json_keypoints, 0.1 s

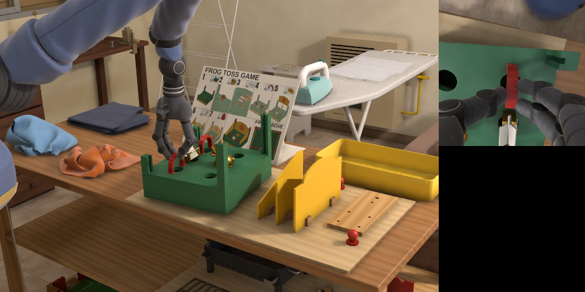R 494 -487 149, 2 4 -100, 22 98 4, 11, tips 0 -17 176, 15 16 178, -15 16 178. Base. Camera -1088 -1122 807, 89 28 -35, 29 -96 -4
{"arm": {"points": [491.9, -491.7, 269.3, 491.1, -502.1, 148.8, 497.8, -472.2, 150.0], "thumb": [0.0, -17.2, 176.2], "index": [15.2, 16.1, 177.9], "middle": [-15.2, 15.9, 178.2]}, "base": [0.0, 0.0, 0.000]}

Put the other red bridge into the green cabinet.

{"arm": {"points": [491.8, -491.9, 269.2, 490.8, -502.3, 148.7, 497.6, -472.2, 150.0], "thumb": [0.0, -18.3, 176.2], "index": [15.2, 17.1, 178.0], "middle": [-15.2, 17.0, 178.2]}, "base": [0.0, 0.2, 0.000]}
